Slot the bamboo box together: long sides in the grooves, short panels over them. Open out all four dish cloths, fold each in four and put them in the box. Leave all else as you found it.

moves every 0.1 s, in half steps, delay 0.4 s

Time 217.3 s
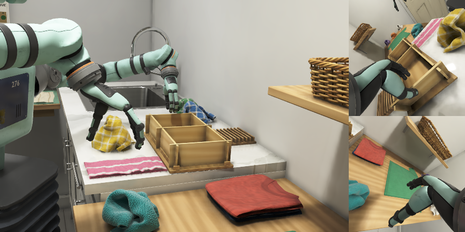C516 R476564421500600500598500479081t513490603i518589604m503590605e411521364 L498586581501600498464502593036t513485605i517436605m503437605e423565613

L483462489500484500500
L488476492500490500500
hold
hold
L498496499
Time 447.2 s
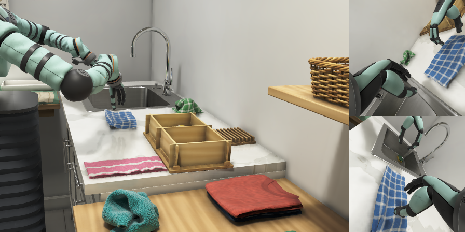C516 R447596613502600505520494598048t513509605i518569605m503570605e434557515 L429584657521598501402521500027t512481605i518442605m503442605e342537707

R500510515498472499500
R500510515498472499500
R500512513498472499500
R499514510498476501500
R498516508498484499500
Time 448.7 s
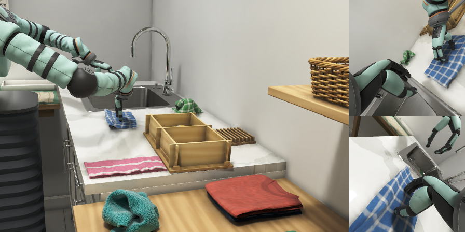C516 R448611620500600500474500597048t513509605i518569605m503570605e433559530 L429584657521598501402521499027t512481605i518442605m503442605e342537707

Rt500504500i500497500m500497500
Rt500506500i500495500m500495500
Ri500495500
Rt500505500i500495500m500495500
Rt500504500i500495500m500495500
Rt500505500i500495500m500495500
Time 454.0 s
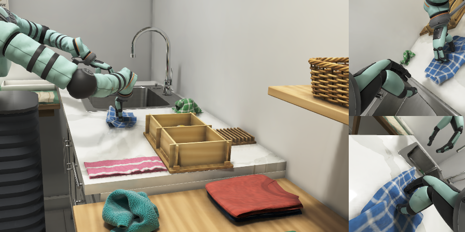C516 R448612620500600500474500597039t513516604i518566605m504570605e433559530 L429584657521598501402521499027t512481605i518442605m503442605e342537707

hold
R499502498
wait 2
Rt500504500i500498500m500498500
Rt500508499i500495499m500497500
Rt500509499i500494499m500497500
Rt501508499i500494499m500497500
Rt501506499i500496500m500496500
Ri500496500m500496500
Rt500504499i500496500
Rm500497500
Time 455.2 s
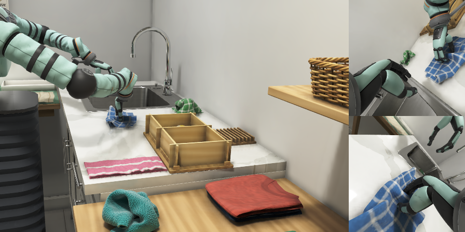C516 R448612620500600501474499597029t513523603i518561605m504567605e433559530 L429584657521598501402521499027t512481605i518442605m503442605e342537707

Rt500503500i500497500m500497500
hold
Rt500502500i500497500m500498500
Rt500503499i500497499m500498500
Rm500498500
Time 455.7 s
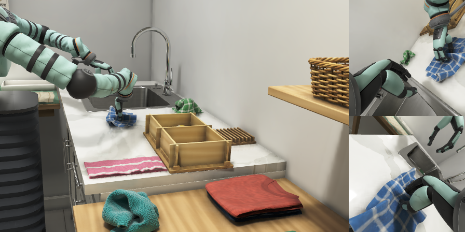C516 R448612620500600501474499597018t513529602i518556605m504562604e432559530 L429584657521598501402521499027t512481605i518442605m503442605e342537707

Ri500498500m500498500
hold
Rt500501500
Rt500502500i500498499m500499500
hold
Rm500499500
hold
Rm500499500
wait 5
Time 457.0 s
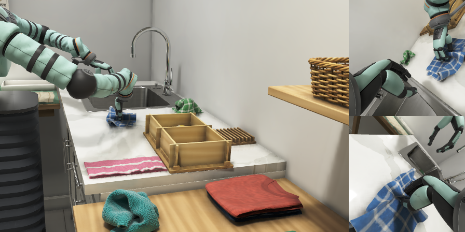C516 R448612620500600500474500597008t514534602i518552604m504557604e432559530 L429584657521598501402521499027t512481605i518442605m503442605e342537707

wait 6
Rt500506498i500496499m500498500
R499498498t501508498i500494499m500497500
hold
Rt501507498i500494499m500497500
R499498498t501507497i499493498m500497499
R498496499t500507497
Ri499493498m500498500
Rt501507497
R499496498i500493498
Rt501508497m500498499
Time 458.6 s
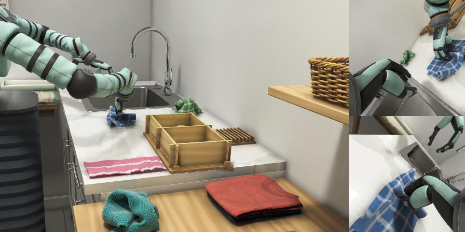C516 R448612620500600500474500597002t514537602i517550604m504553604e433559530 L429584657521598501402521499027t512481605i518442605m503442605e342537707

Ri500492497
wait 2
R499494498
R499490498
R499486498
R498484499
R498484499
R499484498
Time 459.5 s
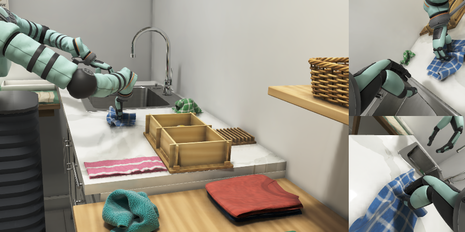C516 R448611620500600500474500597002t514537602i518550604m504552604e433559530 L429584657521598501402521499027t512481605i518442605m503442605e342537707

R499484498
R499484498
R499486498
R499488498
hold
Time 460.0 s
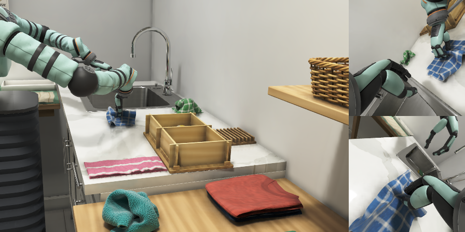C516 R448607620500600500474500597002t514537602i518550604m504552604e434557529 L429584657521598501402521499027t512481605i518442605m503442605e342537707

hold
hold
R498492499
R498484499
R499476498
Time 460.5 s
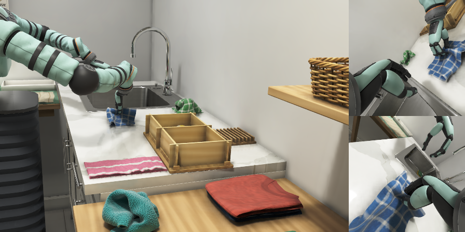C516 R448605620500600500474500597002t514537602i518550604m504552604e434556529 L429584657521598501402521499027t512481605i518442605m503442605e342537707

R499472498
R499470498
R499468498
R499468498
R497470497
R497470497
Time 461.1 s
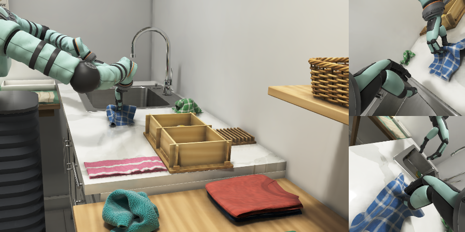C516 R448600621500600500474500597002t514537602i518550604m504552604e436553529 L429584657521598501402521499027t512481605i518442605m503442605e342537707

R499468498
R499468496
R499468496500502500500
R502466494500508500500
R502462492500512500500
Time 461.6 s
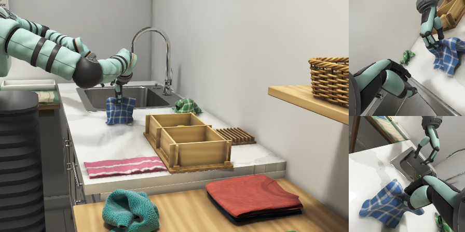C516 R448592620500600500474500597002t514537602i518550604m504552604e438549528 L429584657521598501402521499027t512481605i518442605m503442605e342537707

R501462490500512500500
R503462490500510500500
R503462490500510500500
R502464492500512500500
R502470492500510500500
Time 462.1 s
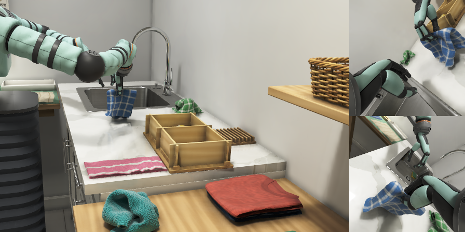C516 R448583619500600500480500598002t513537602i518550604m504552604e440544525 L429584657521598501402521500027t512481605i518442605m503442605e342537707

R500478494500506500500
R499486496
hold
hold
hold
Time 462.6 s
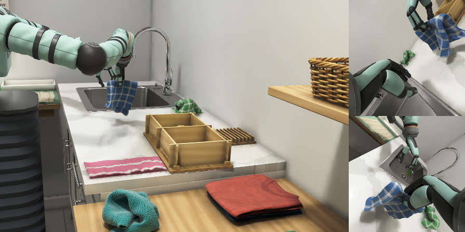C516 R449575618500600500490500599002t513537602i518550604m504552604e442538523 L429584657521598501402521499027t512481605i518442605m503442605e342537707

hold
hold
hold
hold
hold
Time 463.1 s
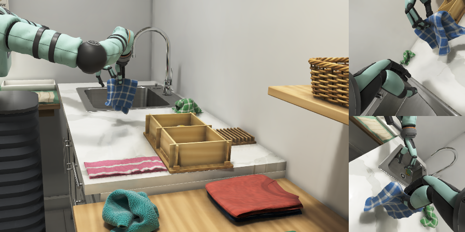C516 R449574617500600500491500600002t513537602i518550604m504552604e442538523 L429584657521598501402521499027t512481605i518442605m503442605e342537707

hold
R509492492502508499500
R522486483504514499500
R535480475506522500500
R543474467507528498500
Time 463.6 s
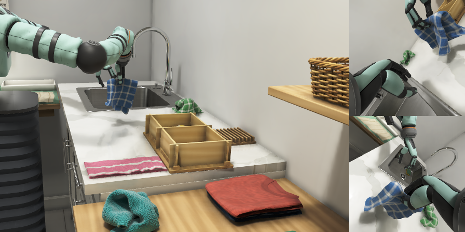C516 R449574617500600500490500600002t513537602i518550604m504552604e442538523 L429584657521598501402521499027t512481605i518442605m503442605e342537707

R546474466507528498500
R548474466507530498500
R547474468507530498500
R545472467507530498500
R545472467507530498500
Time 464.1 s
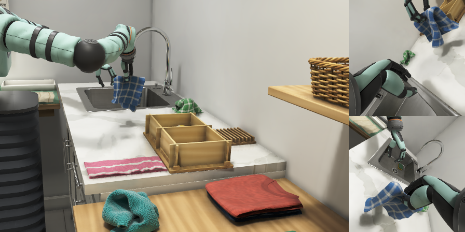C516 R459569611502600505512494599002t513537602i518550604m504552604e442536515 L429584657521598501402521500027t512481605i518442605m503442605e342537707

R547472468509530498500
R547474468509530498500
R547474468507528496500
R549478469506528495500
R551484469506526495500
